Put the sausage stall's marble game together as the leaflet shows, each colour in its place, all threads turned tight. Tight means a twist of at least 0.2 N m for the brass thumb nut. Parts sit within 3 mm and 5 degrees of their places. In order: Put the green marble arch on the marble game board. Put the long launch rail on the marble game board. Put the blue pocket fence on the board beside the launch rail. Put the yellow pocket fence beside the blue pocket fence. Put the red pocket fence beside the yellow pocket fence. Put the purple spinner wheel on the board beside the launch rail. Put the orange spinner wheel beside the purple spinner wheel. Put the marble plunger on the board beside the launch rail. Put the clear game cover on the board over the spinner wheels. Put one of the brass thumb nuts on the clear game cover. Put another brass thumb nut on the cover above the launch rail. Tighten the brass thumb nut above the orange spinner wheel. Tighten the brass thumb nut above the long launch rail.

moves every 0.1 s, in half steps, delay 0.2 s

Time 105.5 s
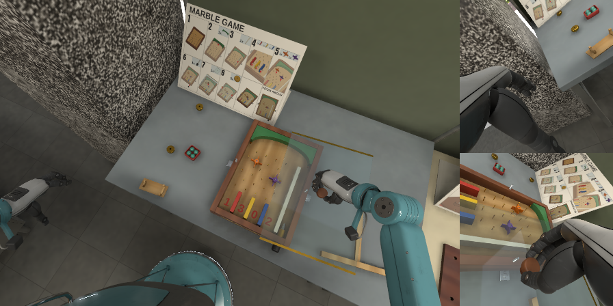C567 R565671292500600499453501588020t515529624i525563626m506564625e572618201 L380671285500600500477500403096t515512623i521394624m504394625e327625205

R412498550
R422498544501504502500
R433502538500504500500
R445508529
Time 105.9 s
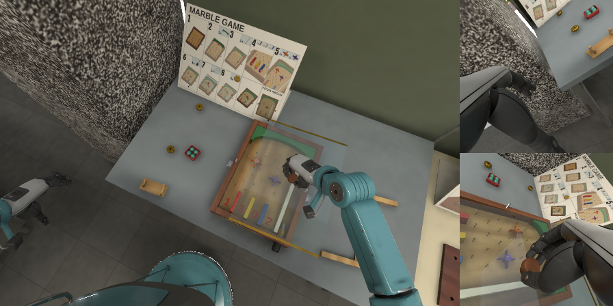C567 R548672302501600500455500590020t515529624i525563626m506564625e572620211 L380671285500600500477500403096t515512623i521394624m504394625e327625205

R458512524503502501500
R473516514
R488516507
R496512501500500500500t504524492i497486495
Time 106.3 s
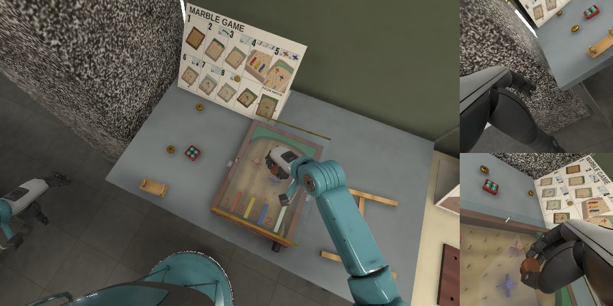C567 R535674310500600500458500591020t515529624i525563626m506565625e568625219 L380671285500600500477500403096t515512623i521394624m504394625e327625205

hold
hold
hold
R499496498501502502500
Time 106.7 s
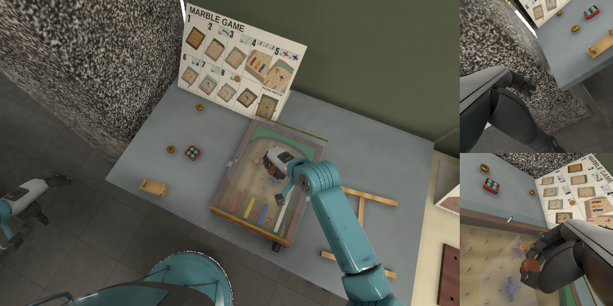C567 R535677310500600500458500591020t516529624i525563626m506564625e566627220 L380671285500600500477500403096t515512623i521394624m504394625e327625205

R501496497501502504500
R501496497500502506500
R501496497500502506500
hold
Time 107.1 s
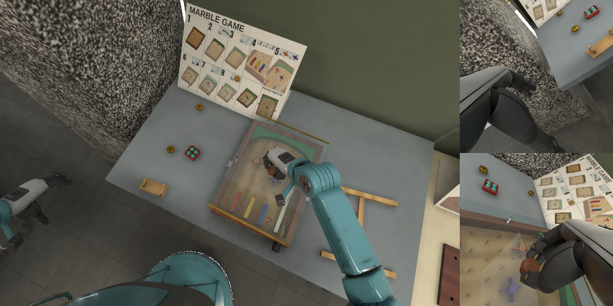C567 R535676310498600501459499591020t516528624i524563626m506564625e566627219 L380671285500600500477500403096t515512623i521394624m504394625e327625205

R501498497
hold
hold
hold
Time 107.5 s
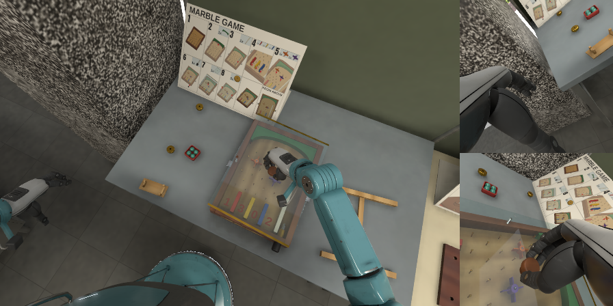C567 R535676309496600501459498591020t516528624i524563626m506564625e566627219 L380671285500600500477500403096t515512623i521394624m504394625e327625205

R498496501500498500500
R498496501498494501500t502525492
R498500501498492501500
R500504500
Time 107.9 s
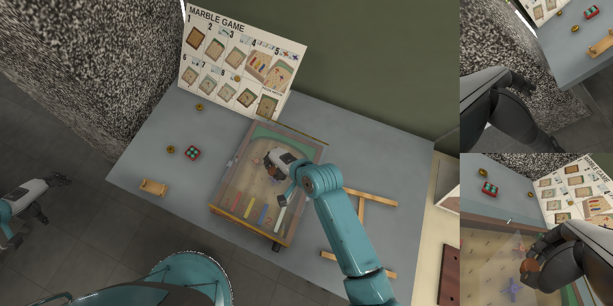C567 R535676309496600500458498591020t516528624i524563626m506564625e567627219 L380671285500600500477500403096t515512623i521394624m504394625e327625205

R499508498
R499508498
R500508500
R500508500
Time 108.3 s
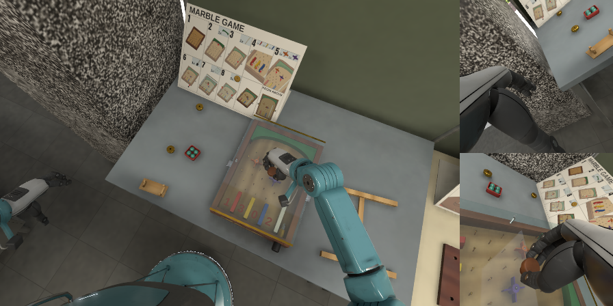C567 R534677309496600500456498590020t515528625i524563626m506564625e567627220 L380671285500600500477500403096t515512623i521394624m504394625e327625205

R500508500
R500508500
R500508500
R500508500
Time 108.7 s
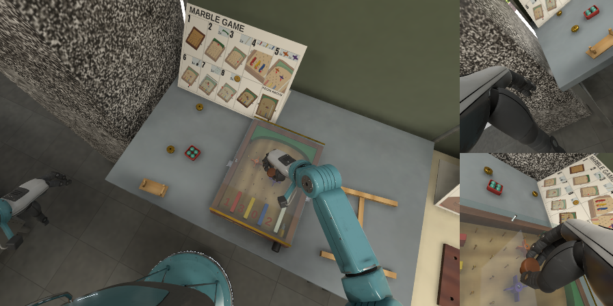C567 R535680309496600500456498590020t515528625i524563626m506564625e566628219 L380671285500600500477500403096t515512623i521394624m504394625e327625205

R498508501
R498508501
R500506500
hold
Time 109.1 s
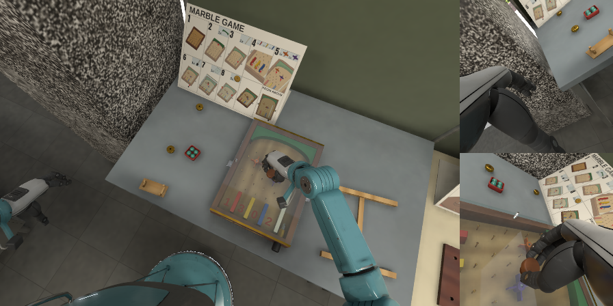C567 R534683309496600499456499590020t515528625i524563626m506564625e565628220 L380671285500600500477500403096t515512623i521394624m504394625e327625205

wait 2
R500504500t501513497i498493498m500494498
Rt499500500i500499500m500499500
Rt500499500i500501500m500501500
Rt500499500i500502500m500502500
R501502497t500499500i500502500m500502500
R499498498t500498500i500503500m500503500
